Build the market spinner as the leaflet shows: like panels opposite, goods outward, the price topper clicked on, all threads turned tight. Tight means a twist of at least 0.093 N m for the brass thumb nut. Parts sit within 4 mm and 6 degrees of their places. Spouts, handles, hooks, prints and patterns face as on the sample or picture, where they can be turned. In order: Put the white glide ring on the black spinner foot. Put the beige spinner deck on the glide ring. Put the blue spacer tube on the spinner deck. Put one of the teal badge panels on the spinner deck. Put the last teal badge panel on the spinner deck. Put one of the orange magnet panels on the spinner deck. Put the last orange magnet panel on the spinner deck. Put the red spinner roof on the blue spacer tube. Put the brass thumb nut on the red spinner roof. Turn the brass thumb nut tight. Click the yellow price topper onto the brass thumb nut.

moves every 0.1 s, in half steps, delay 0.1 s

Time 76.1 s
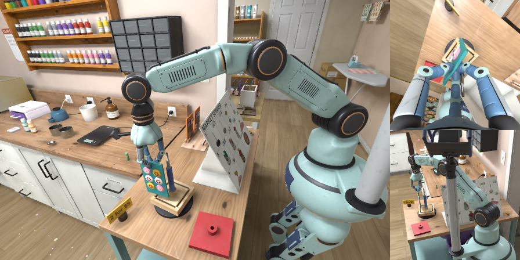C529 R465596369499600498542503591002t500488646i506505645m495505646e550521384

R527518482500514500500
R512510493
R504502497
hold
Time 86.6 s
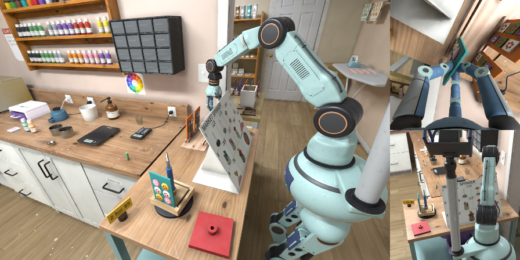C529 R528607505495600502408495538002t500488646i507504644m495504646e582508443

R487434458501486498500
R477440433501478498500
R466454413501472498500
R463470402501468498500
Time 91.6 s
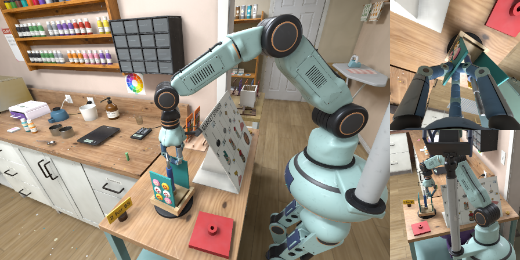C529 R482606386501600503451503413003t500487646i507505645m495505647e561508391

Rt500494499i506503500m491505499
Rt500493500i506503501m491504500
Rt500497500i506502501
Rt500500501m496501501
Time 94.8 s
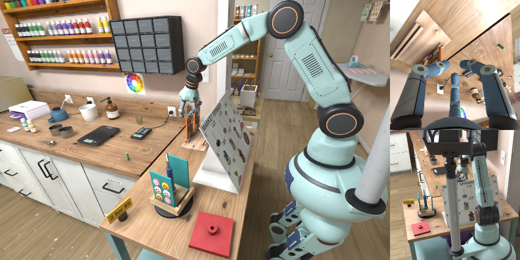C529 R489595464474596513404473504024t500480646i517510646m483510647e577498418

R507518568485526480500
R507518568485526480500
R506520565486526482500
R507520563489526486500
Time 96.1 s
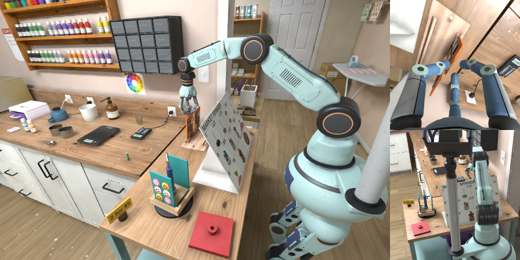C529 R493603489496600501408496539024t500480646i517510646m483510647e564520438

R500536500
R500532500
R500522500
R500512500
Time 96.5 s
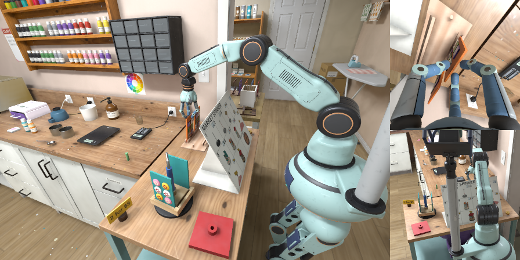C529 R493609489496600502408495539024t500480646i517510646m483510647e563522438

hold
hold
Rt500505500i496498500m505497500
hold
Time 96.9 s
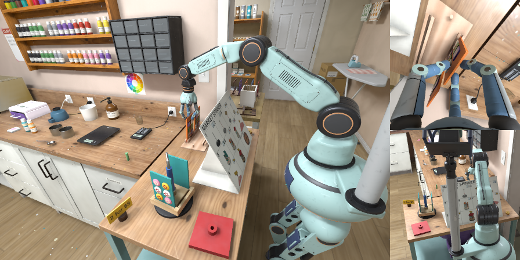C529 R493611489496600502408495539023t500480646i517509646m483510647e563522438

Rt500505500i496498500m505497500
Rt500505500i496498500m505497500
Rt500505500i496498500m505497500
Rt500503500i496498500m505497499
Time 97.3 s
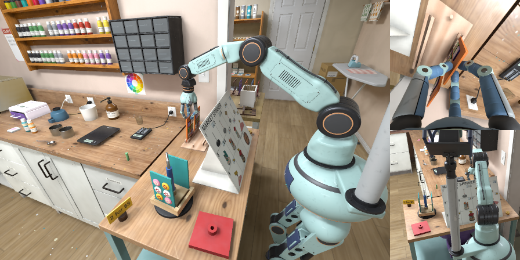C529 R493611489496600502408495539011t500487647i512507647m489507647e563522438

Rt500499500i495497500m506496499
Ri500500499m506496499
Rt500503499i499499499m502498499
Rt500510496i492495495m508495494
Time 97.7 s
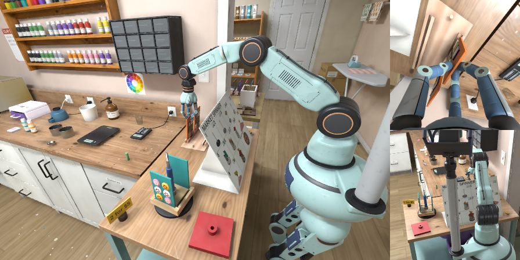C529 R493611489496600502408495539007t500485647i509506646m493505648e563522438

Rt500515493i485491491m515491489
Rt500518491i481488487m519487485
Rt500517491
hold
Ri484489488
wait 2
R501486498
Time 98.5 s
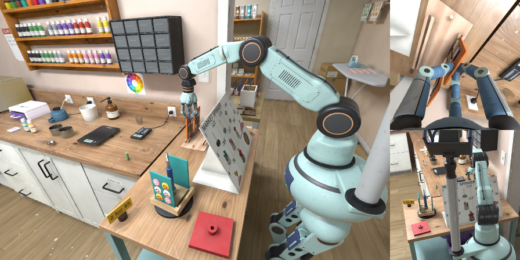C529 R493611489496600502408496539002t500489647i506505645m495505646e563522438

R501472498
R502450492502494501500
R499438484502488501500m517487487
R494440471500478500500
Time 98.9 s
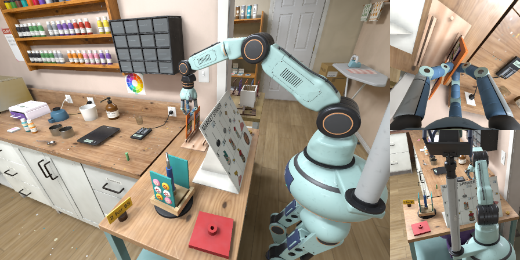C529 R493603488495600503407495536002t500489647i506505645m495505646e564519437

R489456459500468500500
R487470454501462498500
R487478454501462498500
R487486454501462498500
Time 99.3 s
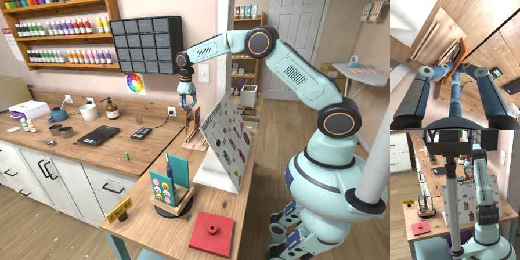C529 R491594479496600502401495513002t500489647i506505645m495505646e566514432

R486490455501462498500t500517490i484488488m516486487
R485492453501462498500
R487494454503462499500
R487496454502462501500
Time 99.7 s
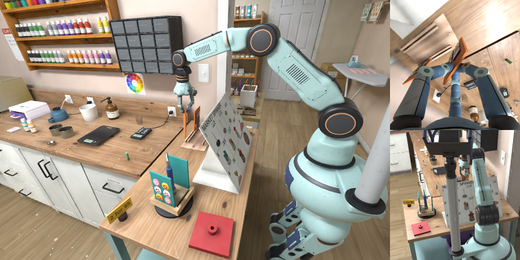C529 R488592469496600502401496484002t500489647i506505645m495505646e565512427

R487496454500462500500
R486498455501462498500
R484500455501462498500
R485500453500464500500
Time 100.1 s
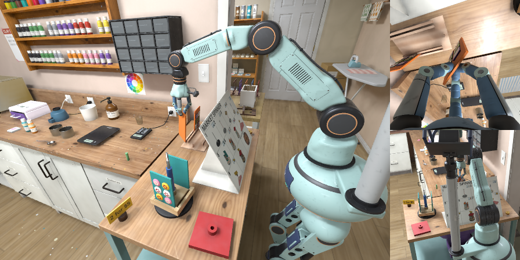C529 R485591459496600502410497457002t500489647i506505645m495505646e565510423

R485500453500462500500
R486500455503462499500
R487502454503462499500m515486488
R487502454501462498500
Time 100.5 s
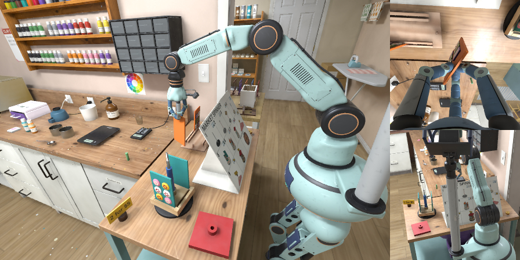C529 R481592449496600502426499433002t500489647i506505645m495505646e563510418

R485502453501462498500
R484502455500462500500
R487502454500462500500t500517491i483489488m518488486
R487502454501462498500
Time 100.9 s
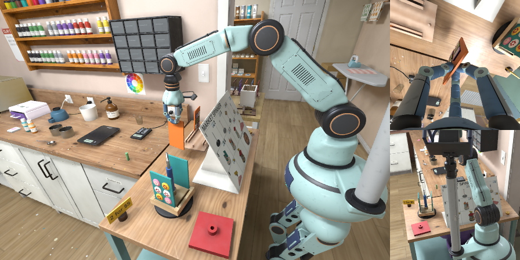C529 R478592439496600502448499415002t500489647i506505645m495505646e562510414

R486502455501462498500
R487502454500462500500
R487502454502464501500
R487504454502462501500
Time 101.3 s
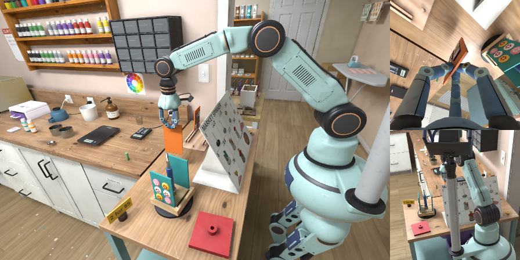C529 R475593428497600502474501403002t500489647i506505645m495505646e560510410

R487504454501462498500
R485504453501462498500
R485504453500462500500
R489504455500462500500
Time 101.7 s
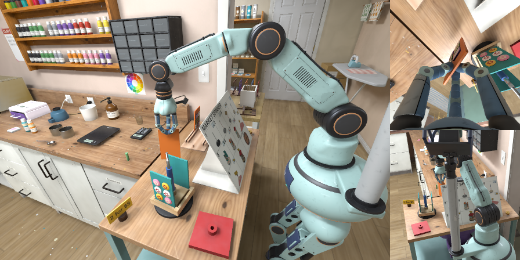C529 R472594418497600502503502400002t500489647i506505645m495505646e558511405

R489504453500462500500
R489504455500462500500
R487506454501462498500
R488506452501462498500
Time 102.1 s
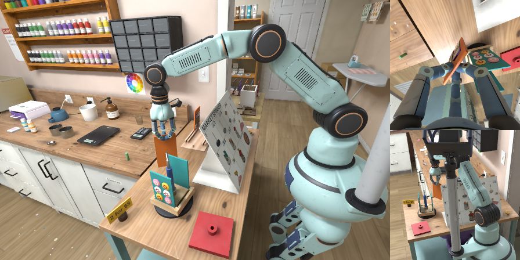C529 R470595408497600501532502405002t500489647i506505645m495505646e557513401

R489506453500462500500
R491506454502462501500
R494508453502462501500
R492510452500462500500
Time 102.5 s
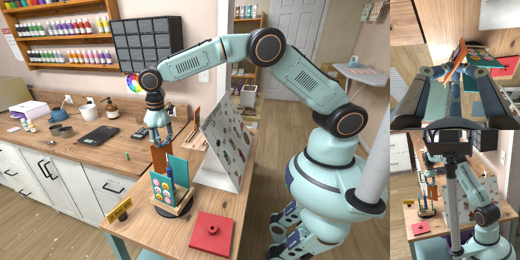C529 R467596398497600502557503418002t500489647i506505645m495505646e554515397

R494510453501464498500
R494510453501462498500
R496510454500464500500
R497510461500470500500
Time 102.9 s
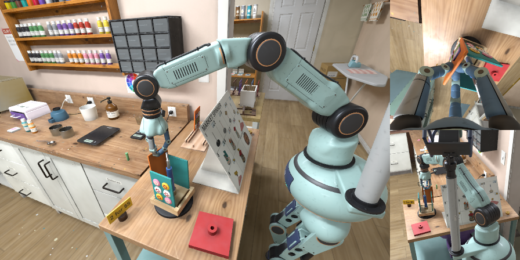C529 R466598387498600502578503438002t500489647i506505645m495505646e553517392

R500506469500476500500
R500504482500486500500
hold
hold
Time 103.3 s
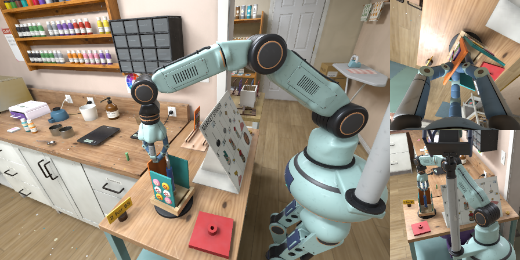C529 R466600382497600502586503450002t500489647i506505645m495505646e552518389

hold
R503500499
R504502497502500501500
R504504495m517487487
R504506495502500501500
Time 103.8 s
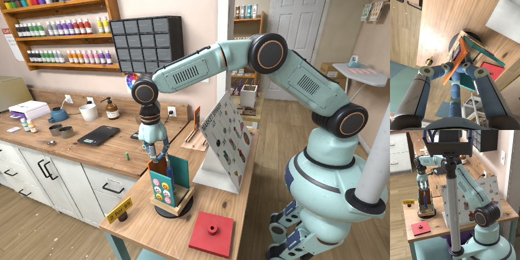C529 R466600382497600502586503450002t500489647i506505645m495505646e552518389

R502508496
R500510500
R500512500
R500510500
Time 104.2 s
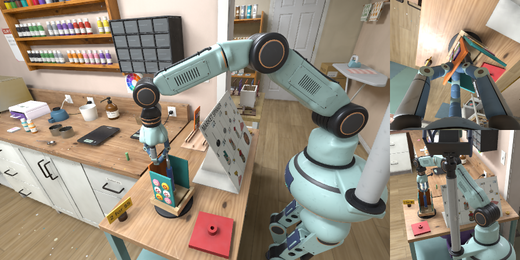C529 R466602381497600503586504450002t500489647i506505645m495505646e552518388

R500510500
R499510502
R499510502
R500510500
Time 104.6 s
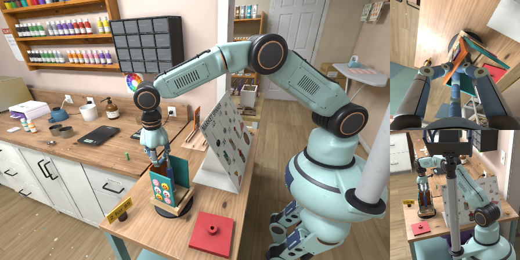C529 R466604381497600503586504450002t500489647i506505645m495505646e552518388

R500508500
R500506500
R500504500
hold
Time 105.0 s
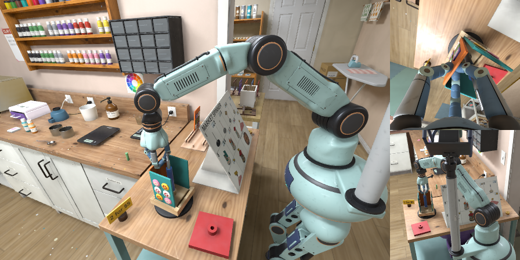C529 R466606381497600503586504450002t500489647i506505645m495505646e552519388

hold
R500502500t500513493i487491491m513490490
Rt500504498i495497497m505496497
Rt500499500i501501500m499500500
Rt500497500i503502500m497502500
Rt500496500i504502500m496502500
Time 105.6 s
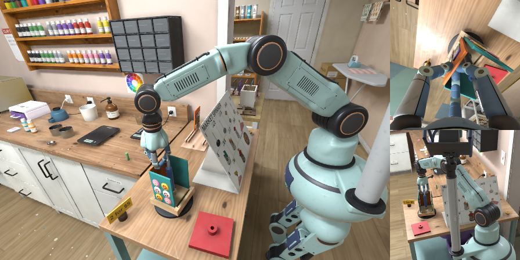C529 R466606381497600503586504450004t500487647i507506645m494506646e552519388

Rt500493500i507503501m490505500
Ri507503501m491504500
Rt500498500m494502501
hold
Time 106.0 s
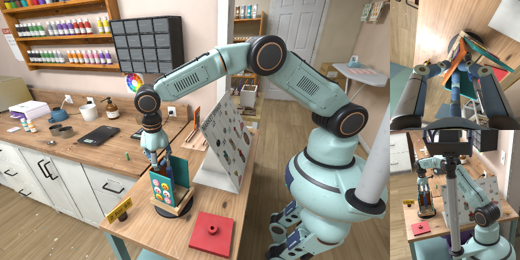C529 R466606381497600503586504450019t500481647i513509646m486509646e551519388

hold
hold
hold
R500486500
R501470503
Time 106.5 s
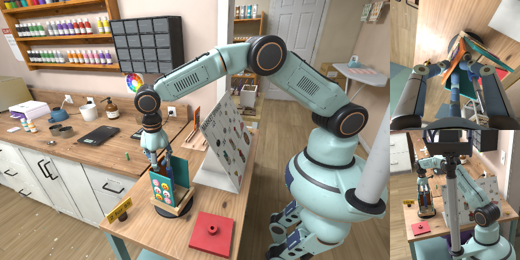C529 R466606381497600503586504450022t500481647i516510646m484510647e551519388

R502450505501504503500
R503436512499508506500
R509440527497516512500
R514448540495526520500
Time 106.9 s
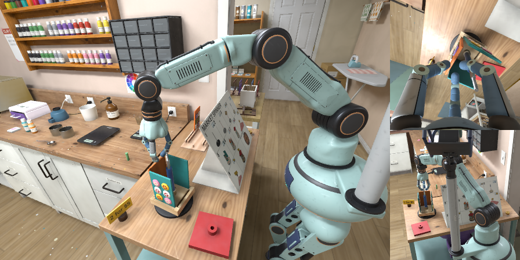C529 R467595383493600503584507446022t500481647i516510646m484510647e555515389

R516464545493530523500
R517476548494530522500
R514486549493530519500
R513490551493532519500
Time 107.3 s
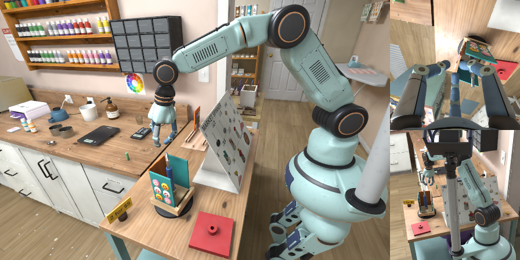C529 R470588393478597501568516429022t500481647i516510646m484510647e566503394

R517494553491534518500
R518496555493534514500
R517498557493534510500
R515500556490536506500t500499500i502500501m499500500
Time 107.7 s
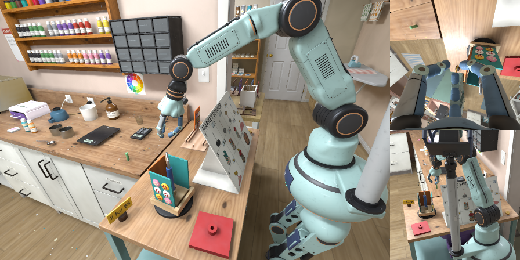C529 R473586405466594503546519413022t500481647i516510646m484510647e575497399

R516502559491536505500
R516504559490536502500i501500500
R516504559491536500500
R516506559491538500500
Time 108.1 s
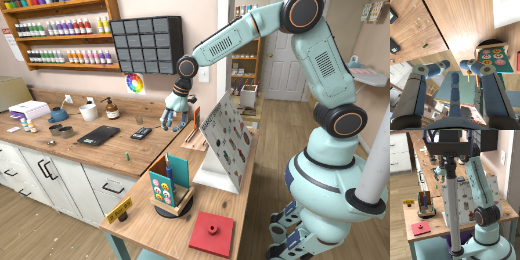C529 R476587418465593505520512403024t500480647i517510647m483510647e578495402

R516506559493538501500
R516506559493536501500
R516506559490536502500
R516508559490536502500
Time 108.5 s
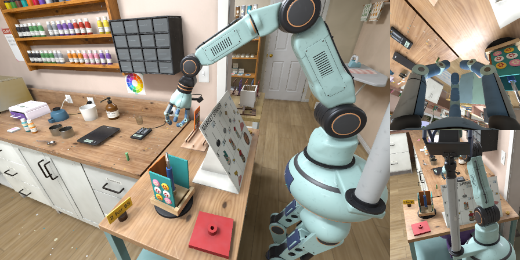C529 R480588431466593508492506401024t500480647i517510646m483510647e579494406

R517508561492538503500
R516508559492538503500
R516508559492538503500
R515508561492536503500
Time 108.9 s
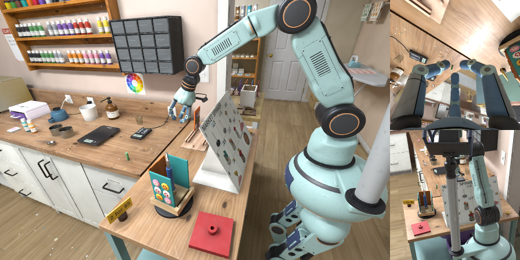C529 R484590444466593511464498407024t500480647i517510646m483510647e580495410

R515510561492536503500
R516510559491538505500
R516510559491538505500
R518508560492536503500
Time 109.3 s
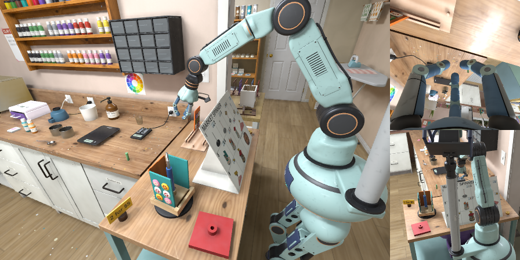C529 R487592457467593514440491421024t500480647i517510646m483510647e579496415

R518508560492536503500
R516510559491538505500
R516510559491538505500
R516508559490536502500
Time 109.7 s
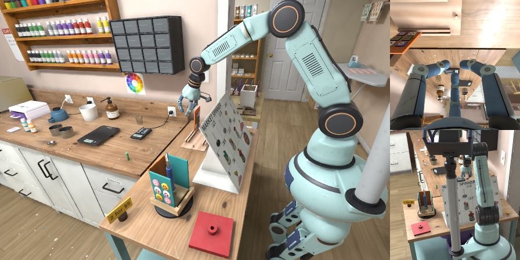C529 R491594470469594517421484441024t500480647i517510646m483510647e579498420

R514508558490536497500
R514510558489536495500
R514510558487534494500
R513508555486534493500
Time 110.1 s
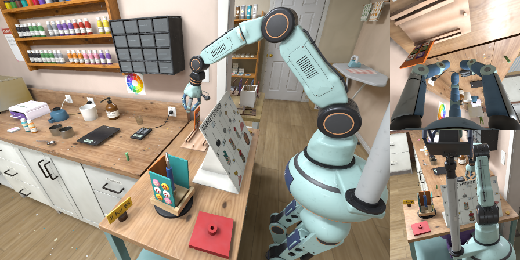C529 R494596483475595516408482466024t500480647i517510646m483510647e577502426

R513508555486534491500
R514510553486534491500
R514510553486534491500
R513510555487534489500
